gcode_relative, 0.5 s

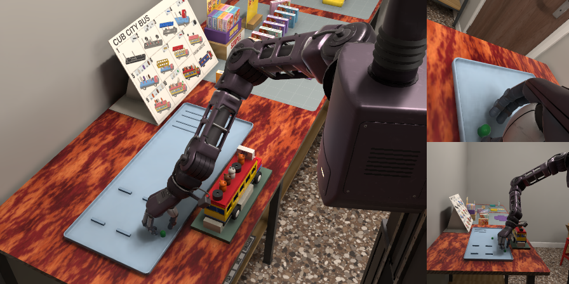R 442 -149 32, 0 0 -100, 92 40 0, 25, tips 13 21 104, 20 58 105, 5 58 106, -8 33 55, -18 33 50. Base. Camera 244 605 987, 7 -75 -66, -99 -10 0

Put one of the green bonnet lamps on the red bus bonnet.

G91 G1 X-0.5 Y0.1 Z-11.2 A0.0 B0.0 C0.0 S25.2
M100 (index) 0.0 0.9 -0.3
M100 (ring) 0.0 1.0 0.3
